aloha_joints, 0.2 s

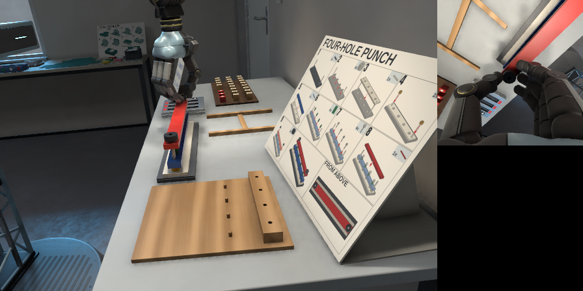R joints -56 55 -52 119 68 44 98, 601 151 117, 0 0 -100, -75 -66 0, 29, tips 0 -27 177, 30 20 178, 0 25 179, -30 20 177. Torso joints 590. Base. Camera 768 -801 360, -6 91 -40, 100 4 -8
[-0.986, 0.958, -0.903, 2.076, 1.195, 0.763, 1.710, 0.19, 0.000, -0.027, 0.177, 0.030, 0.020, 0.178, 0.000, 0.025, 0.179, -0.030, 0.020, 0.177, 0.590, 0.000, 0.000, 0.000]

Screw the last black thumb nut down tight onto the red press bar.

[-0.971, 0.941, -0.884, 2.078, 1.174, 0.745, 1.541, 0.26, 0.000, -0.033, 0.176, 0.030, 0.028, 0.178, 0.000, 0.029, 0.178, -0.030, 0.027, 0.177, 0.590, 0.000, 0.000, 0.000]
